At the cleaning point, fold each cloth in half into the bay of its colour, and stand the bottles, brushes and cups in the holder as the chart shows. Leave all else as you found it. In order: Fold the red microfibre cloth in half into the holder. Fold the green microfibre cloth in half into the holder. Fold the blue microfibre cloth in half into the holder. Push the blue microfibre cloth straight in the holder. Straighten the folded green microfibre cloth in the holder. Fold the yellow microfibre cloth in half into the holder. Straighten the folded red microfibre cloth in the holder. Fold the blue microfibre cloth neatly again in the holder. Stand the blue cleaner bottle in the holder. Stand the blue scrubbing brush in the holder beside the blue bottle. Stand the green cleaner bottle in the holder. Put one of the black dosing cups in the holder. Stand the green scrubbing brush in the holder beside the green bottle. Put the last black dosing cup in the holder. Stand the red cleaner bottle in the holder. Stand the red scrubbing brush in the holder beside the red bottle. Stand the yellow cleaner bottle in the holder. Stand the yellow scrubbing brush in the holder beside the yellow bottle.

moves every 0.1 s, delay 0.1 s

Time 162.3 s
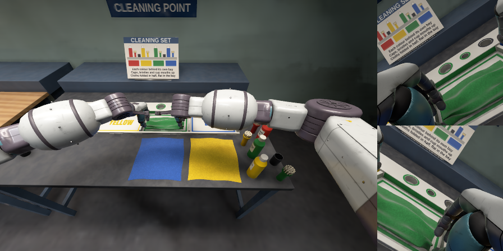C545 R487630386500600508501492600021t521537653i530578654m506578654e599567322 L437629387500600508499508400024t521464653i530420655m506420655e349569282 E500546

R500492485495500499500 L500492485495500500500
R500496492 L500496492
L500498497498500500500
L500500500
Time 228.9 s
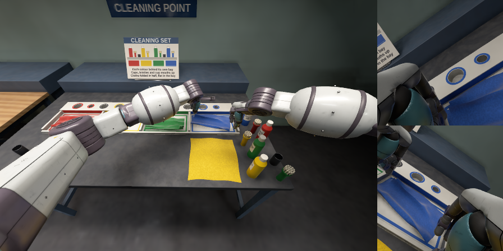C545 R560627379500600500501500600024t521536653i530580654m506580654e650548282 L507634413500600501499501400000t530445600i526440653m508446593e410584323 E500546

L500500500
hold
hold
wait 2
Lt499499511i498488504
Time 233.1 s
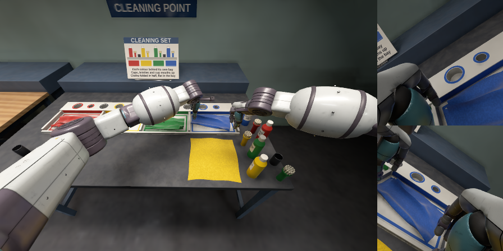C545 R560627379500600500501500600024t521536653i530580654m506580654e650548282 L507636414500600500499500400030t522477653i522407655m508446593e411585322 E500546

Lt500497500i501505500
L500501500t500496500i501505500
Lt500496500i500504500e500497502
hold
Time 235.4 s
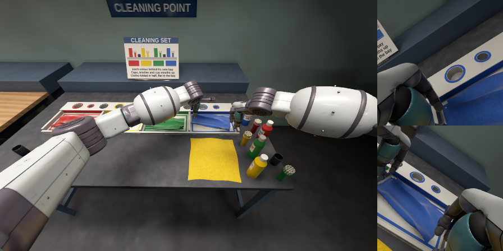C545 R560627379500600500501500600024t521536653i530580654m506580654e650548282 L507637414500600500503500400014t521466653i523418655m508446593e412584323 E500546

L500508503499491500500
L500507503499490500500
L499507503499490501500
L500508503499490501500
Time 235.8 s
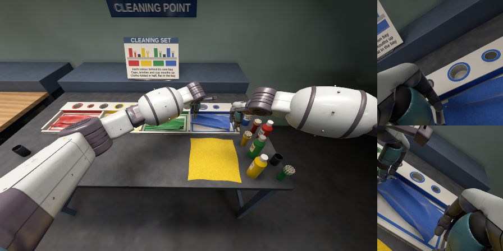C545 R560627379500600500501500600024t521536653i530580654m506580654e650548282 L507640415501600498515498401014t521466653i523418655m508446593e416586323 E500546

L501508503499491500500
L500509503500492500500
L500510503
L500511501e504501500
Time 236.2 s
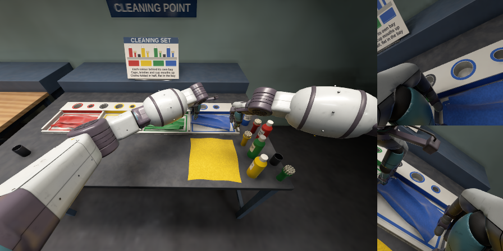C545 R560627379500600500501500600024t521536653i530580654m506580654e650548282 L507643416501600497527497404014t521466653i523418655m508446593e420588323 E500546

L500512500e502501500
L500511500
L500511500
L500507500
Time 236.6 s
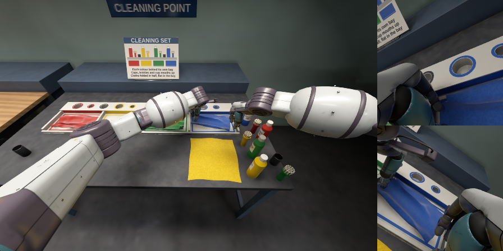C545 R560627379500600500501500600024t521536653i530580654m506580654e650548283 L507648417501600497529497404014t521466653i523418655m508446593e422589323 E500546

hold
hold
hold
hold
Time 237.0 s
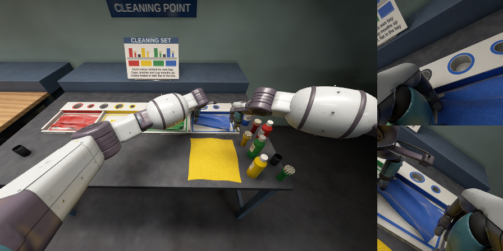C545 R560627379500600500501500600024t521536653i530580654m506580654e650548282 L507650417501600497529497404014t521466653i523418655m508446593e422590323 E500546

hold
L500501500i500499500
L500502500
hold
L500502500
Li500499500
L500503500
hold
L500502500
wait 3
L500503500
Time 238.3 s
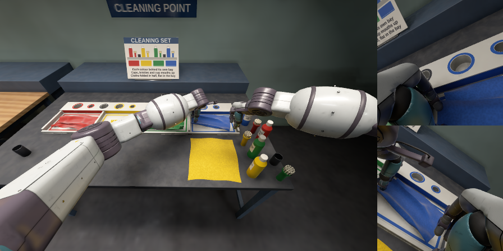C545 R560627379500600500501500600024t521536653i530580654m506580654e650548283 L507650417501600498529498404014t521466653i523418655m508446593e422590323 E500546

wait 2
Lt500503500i499496500
Li499495500
L500502499
L500502498t500503500i498492501
L501502498
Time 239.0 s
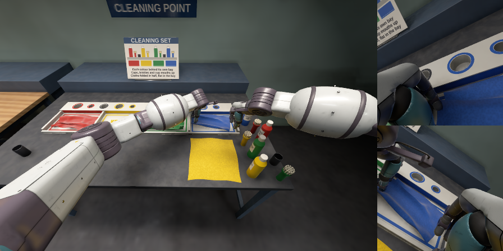C545 R560627379500600500501500600024t521536653i530580654m506580654e650548283 L507650417501600498529498404018t521469653i523416654m508446593e422590323 E500546

L501502498t500504500i498491501
L500503497t501502500
L500503497t500505500i498491500
L500503498t500502500i499495500
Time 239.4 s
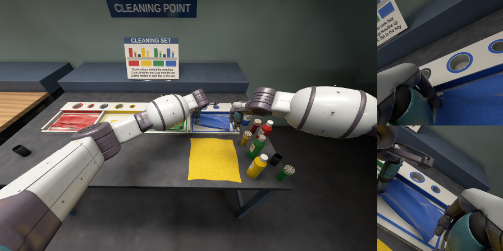C545 R560627379500600500501500600024t521536653i530580654m506580654e650548283 L508650415501600498528498404024t521472653i522409655m508446593e421591323 E500546

L500503498t500505500i499492499
L500502497500500501500t500502500i499495500
L500502497t500506500i499492500
L501502497i499494500
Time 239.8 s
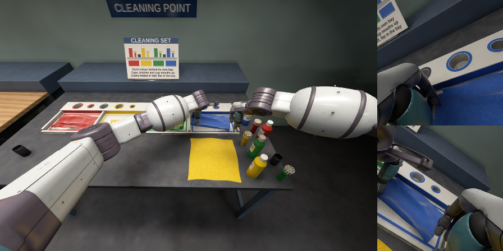C545 R560627379500600500501500600024t521536653i530580654m506580654e650548283 L508650415501600498529498404031t521476653i521404654m508446593e421591322 E500546

hold
hold
Li500496500
Lt501495500i501504500m500500499
Lt501490499i502510500m500500496
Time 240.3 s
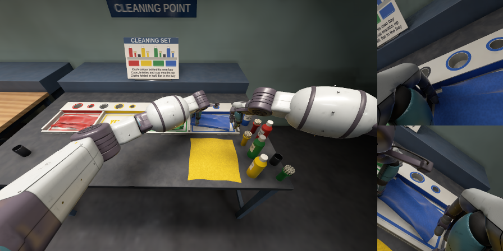C545 R560627379500600500501500600024t521536653i530580654m506580654e650548283 L508650414500600499528499404038t521480653i521398654m508446593e421591322 E500546

Lt501484498i502516499
L500502500t501485498i502516499m500500496
Lt500488498i501513498m500500496
Li501508499m500500496
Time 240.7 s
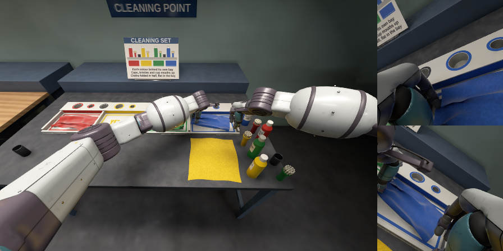C545 R560627379500600500501500600024t521536653i530580654m506580654e650548282 L508650414500600499529499404014t522464651i523414654m509446588e421591322 E500546

Lt500495500m500500496
Lt500500501i500500501m500500496
Li500498501m500500496
L500501500t500502501
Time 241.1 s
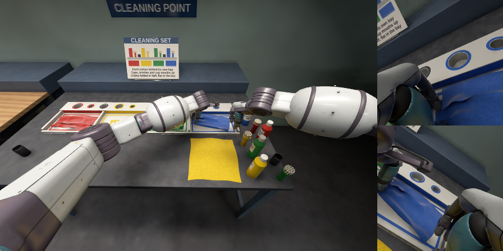C545 R560627379500600500501500600024t521536653i530580654m506580654e650548282 L508650414500600498529498404007t522460651i523419653m509446583e421591322 E500546

L500501499t499505501i499496501m501500500
L501501497t499513501i498490501m500500506
L501501496t499520501i498485501m500500511
L501502495t500518501i499485501m499501509
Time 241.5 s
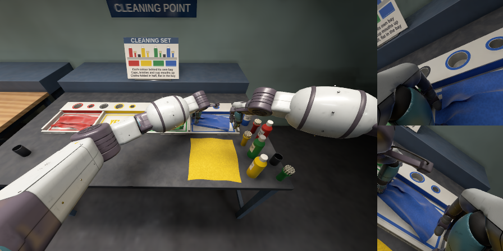C545 R560627379500600500501500600024t521536653i530580654m506580654e650548282 L509650413500600498528498404018t521468653i522414654m509446585e421592322 E500546

L501502495i499487500m500500506
L502502495i499490500
Li499492500m500499501
hold
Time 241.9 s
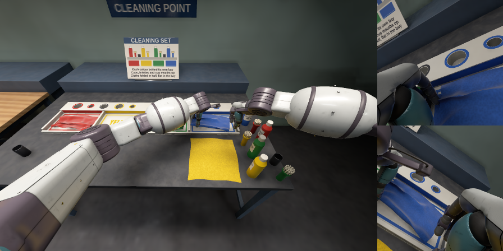C545 R560627379500600500501500600024t521536653i530580654m506580654e650548283 L509650411500600499528499404039t521483653i521400654m509446593e420592322 E500546

hold
Li500498500
Lt500499500i500497500
Lt500495499i501504500m500500499
Lt500491499i501508500m500500496
Lt501487498i502514499
Lm500500496
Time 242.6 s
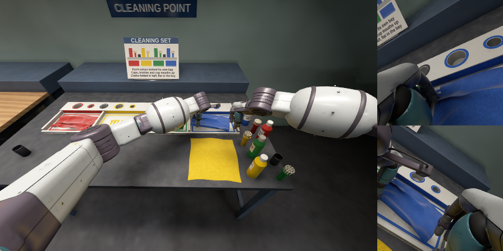C545 R560627379500600500501500600024t521536653i530580654m506580654e650548283 L509650411500600499529499404036t521479653i521400654m509446592e420592322 E500546

Lt500495500i500507500m500500497
L500501499t500502501i500499501m500500499
Lt499506502i499497501m500500503
L500502498t499512501i499492500m500500505
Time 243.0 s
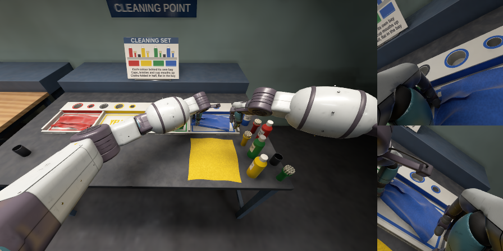C545 R560627379500600500501500600024t521536653i530580654m506580654e650548282 L509650411500600499529499404022t522470652i522410654m509445587e420592321 E500546

L501502497t499505500i499498500m500500505
L501502497t500505500i499495500
L500502498t501500500
L500502497500500500500t500504500i499494500
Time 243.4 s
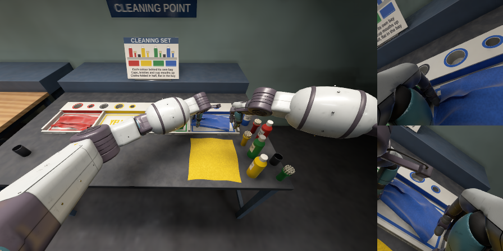C545 R560627379500600500501500600024t521536653i530580654m506580654e650548283 L509650410500600499528499404033t521479653i521405654m509446593e420593321 E500546

L500502497t500501500i500497500
L501502497t500504500i500493500
L501501498t500507500i500491500
L501501498t500510500i500486500
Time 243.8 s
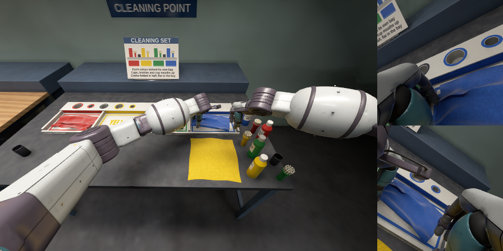C545 R560627379500600500501500600024t521536653i530580654m506580654e650548283 L510650409500600499528499404037t521481653i521402654m509446593e420593321 E500546

Lt500509500i500486500
Lt500506500i500490500
hold
hold
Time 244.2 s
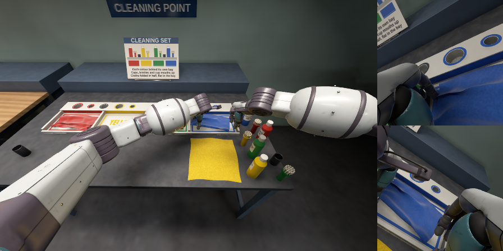C545 R560627379500600500501500600024t521536653i530580654m506580654e650548282 L510650408500600499528499404055t521491653i521386654m509446593e420593321 E500546

Li500501500
Li501502500
L500500500t500502500i501501500
L500498500i501502500
L500496500i500503500
L500494500499501499500i499504500
L500492500t500497500i499504500
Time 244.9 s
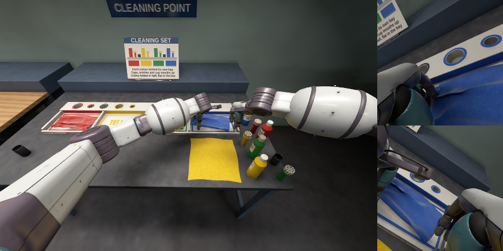C545 R560627379500600500501500600024t521536653i530580654m506580654e650548282 L510650408500600499528499404057t521494653i522387654m509446593e420593321 E500546

L500491500499501500500t500499500
L500492500499501500500t501493500i501507500m500500499
L501492500t500499500i500502500m499500500
L500492500499501500500t500496500i500504500m500500501
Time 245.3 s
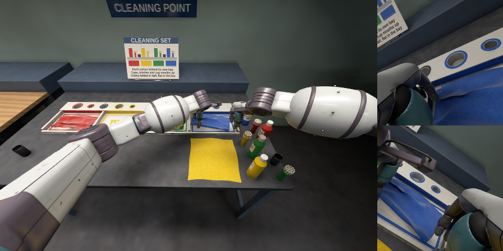C545 R560627379500600500501500600024t521536653i530580654m506580654e650548282 L510647408501600498527498404054t521493653i521391654m509446593e419592321 E500546

L500492500499502500500t500496500i500505500m500500501
L500492500i500506500
L501492500499501499500t500496500i500506500
L501493499499501499500t500496500i500505500
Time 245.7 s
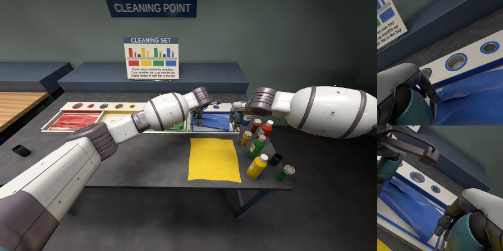C545 R560627379500600500501500600024t521536653i530580654m506580654e650548282 L510643408501600496525496403045t522487653i521398654m508446593e419590322 E500546

L501495499498503499500t500496500i500505500
L502496499498504500500t500494500i500505500
L503497499497505500500t500496500i500505500
L504499498496506500500t500494500i500505500
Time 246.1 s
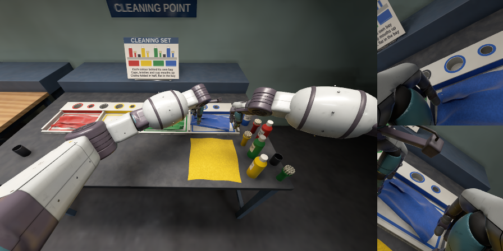C545 R560627379500600500501500600024t521536653i530580654m506580654e650548282 L511641408502600494522494403037t522482653i521404654m508446593e418589322 E500546

L504500498496506499500t500496500i501504500
L505499498497506499500t500494500i501504500e499495502
L504499497497506499500t500496500i500504500
L504499498496505499500t500494500i500504500
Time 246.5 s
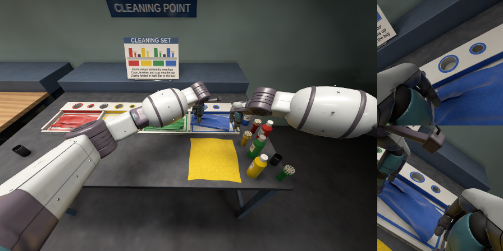C545 R560627379500600500501500600024t521536653i530580654m506580654e650548282 L512641407501599489514489402029t521477653i522409654m508446593e418588323 E500546

L504500498496505499500t500496500i500504500
L505499498497506500500t500494500i500504500
L504500498497506500500i500504500
L504500498497505499500t500496500i501504500
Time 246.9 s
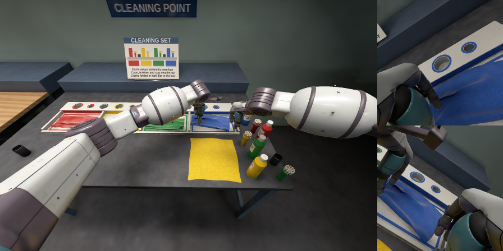C545 R560627379500600500501500600024t521536653i530580654m506580654e650548282 L514640405501599484506484401021t522471653i522413655m508446593e419587324 E500546

L503502498497504499500t500496500i501504500
L502504498498503500500t500496500i501504500
L501506499t500496500i500504500
L501507499t500496500i500504500
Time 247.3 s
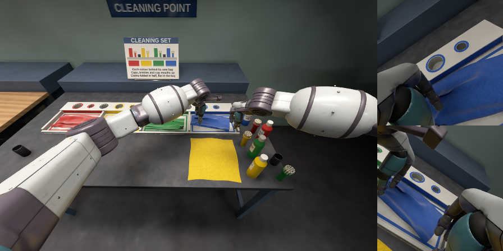C545 R560627379500600500501500600024t521536653i530580654m506580654e650548282 L515641405500598481500481402014t522466653i523418655m508446593e420587324 E500546

L500508499t500495499i500504499m500500498
L500508499t500499500i499500500m500500499
L500508499t500497499i500502499
L500508499t500492498i501508498m500500497
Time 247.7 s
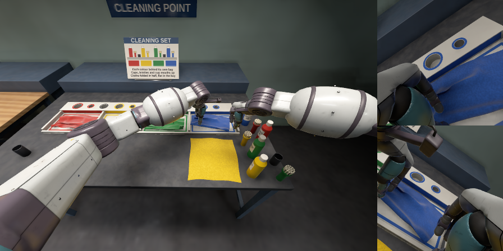C545 R560627379500600500501500600024t521536653i530580654m506580654e650548282 L515644404500598480500480402007t522461653i523422654m508446592e420588323 E500546

L500509499t500501500i500498500m500500501
L500508500t500497499i500502500m500500499
L500506500t499505501i499495502m500500502
L500503500t500499500i500499500
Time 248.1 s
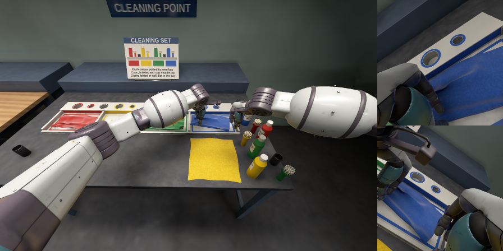C545 R560627379500600500501500600024t521536653i530580654m506580654e650548282 L515647404500598480500480402004t522459652i524423654m508446592e420590323 E500546

Lt500495499i500505499m500500498
Lt500502501i500499501m500500501
Li500498501m500500501
hold
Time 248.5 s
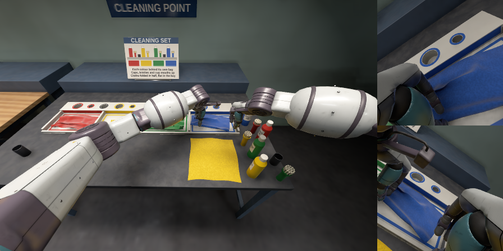C545 R560627379500600500501500600024t521536653i530580654m506580654e650548282 L515648404500598480500480402001t522457652i524425654m509446591e420590322 E500546

hold
L500501500
hold
hold
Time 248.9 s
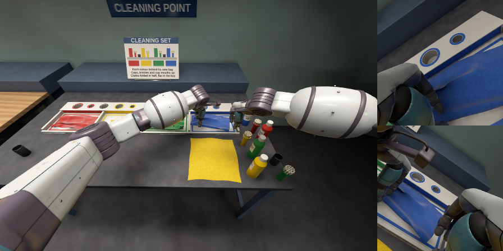C545 R560627379500600500501500600024t521536653i530580654m506580654e650548282 L515648404500598480500480402008t521462653i524422655m508446593e420590322 E500546

L501501499
hold
hold
L500501500
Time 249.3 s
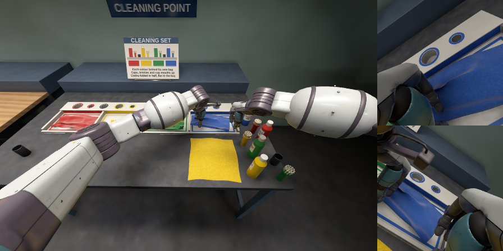C545 R560627379500600500501500600024t521536653i530580654m506580654e650548282 L516649404500598480500480402008t521462653i524422655m508446593e420591322 E500546

hold
hold
L500501500
hold
hold
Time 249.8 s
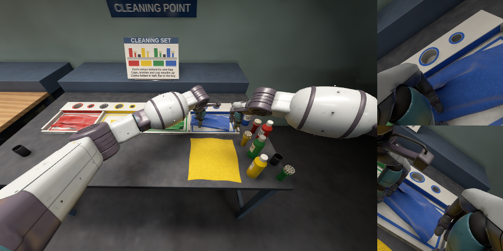C545 R560627379500600500501500600024t521536653i530580654m506580654e650548282 L516649404500598480500480402008t521462653i524422655m508446593e420591322 E500546

hold
L500500499
L500501497i499500500
L501501495499501500500
L501501494
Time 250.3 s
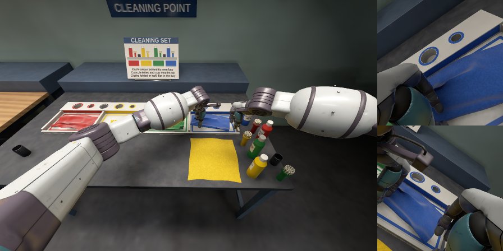C545 R560627379500600500501500600024t521536653i530580654m506580654e650548282 L516649403500598480500480402008t521462653i523422655m509446593e420591322 E500546

L501501494i500499500
L501501495
L501500495500500500500
L501500494
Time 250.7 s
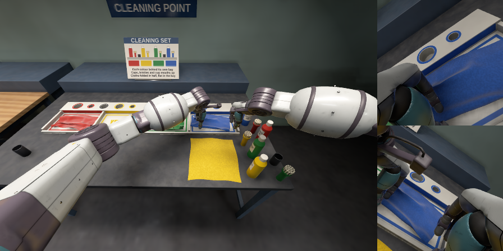C545 R560627379500600500501500600024t521536653i530580654m506580654e650548282 L516649401500598480499480402008t521462653i523421655m509446593e420592322 E500546

L501500494
L501501495
L501501496
Li499500500
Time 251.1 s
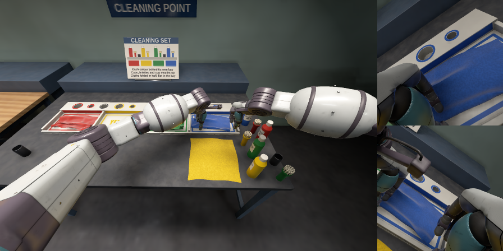C545 R560627379500600500501500600024t521536653i530580654m506580654e650548282 L517649399500598480499480402008t521462653i523421655m509446593e419592321 E500546

hold
hold
R497500501 L499493500
R494500503 L498484500
R488500505e492498512 L492476500501500500500
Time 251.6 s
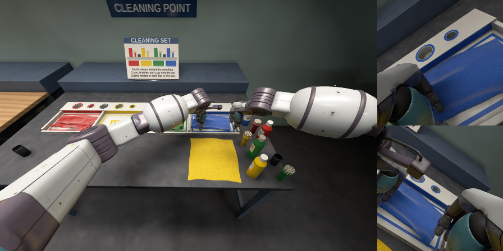C545 R560627379500600500501500600024t521536653i530580654m506580654e650549283 L516649398500598480499480402008t521462653i523421655m509446593e418592321 E500546

R484501506 L484476498503500500500i500501500
R480501506 L475478497505500500500
R478501506 L469479497506500500500e466492492
R477502506 L465483496507500500500e463492489
